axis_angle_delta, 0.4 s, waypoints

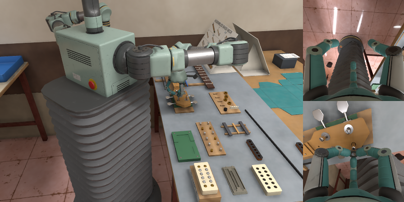R 357 -171 73, 0 0 -100, -100 2 0, 16, tips 0 -16 132, 14 8 132, -14 8 132. L 380 372 188, 0 -1 -100, 98 -18 0, 80, tips 0 48 147, 42 -24 146, -41 -24 146. Base. Camera -516 -736 709, 64 54 -55, 64 -77 -2

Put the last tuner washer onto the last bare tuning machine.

right position: 0.5 -0.9 -1.1; gripper: 0.1; thumb: 0.0 0.2 -0.1; index: -0.4 -0.2 -0.3; middle: 0.4 -0.2 -0.3
left position: 0.0 0.0 0.0; gripper: 8.0; thumb: 0.0 0.0 0.0; index: 0.0 0.0 0.0; middle: 0.0 0.0 0.0
base: 0.0 0.0 0.0
